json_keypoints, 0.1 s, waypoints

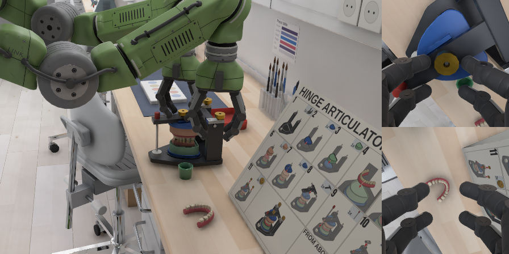R 441 -170 1032, 0 0 -100, 93 -36 0, 31, tips 18 -24 146, 18 23 147, -18 23 147, -18 -23 147. L 426 44 987, 0 0 -100, 82 -57 0, 31, tips 18 24 147, 18 -23 147, -18 -23 147, -18 23 147. Base. Camera 150 -924 1396, 27 87 -41, 96 -28 4
{"right": {"points": [441.3, -169.8, 1152.4, 417.4, -160.7, 1032.4, 464.4, -179.0, 1032.3], "thumb": [18.4, -23.6, 146.4], "index": [18.4, 22.9, 146.8], "middle": [-18.4, 22.9, 146.8], "ring": [-18.4, -22.9, 146.8]}, "left": {"points": [425.9, 43.5, 1107.3, 446.9, 29.3, 987.2, 404.9, 58.4, 987.3], "thumb": [18.1, 23.8, 147.0], "index": [18.4, -23.3, 146.7], "middle": [-18.4, -23.2, 146.5], "ring": [-18.4, 23.1, 146.5]}, "base": [0.0, 0.0, 0.000]}

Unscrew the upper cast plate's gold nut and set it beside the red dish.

{"right": {"points": [440.1, -169.7, 1151.5, 416.5, -160.3, 1031.6, 463.7, -178.4, 1031.5], "thumb": [18.4, -23.8, 146.4], "index": [18.4, 23.1, 146.7], "middle": [-18.4, 23.1, 146.7], "ring": [-18.4, -23.1, 146.7]}, "left": {"points": [417.7, 52.2, 1107.3, 426.0, 28.3, 987.3, 410.0, 76.6, 987.3], "thumb": [18.1, 23.6, 146.9], "index": [18.4, -23.6, 146.8], "middle": [-18.4, -22.7, 146.9], "ring": [-18.4, 22.7, 146.9]}, "base": [0.3, 0.0, 0.000]}
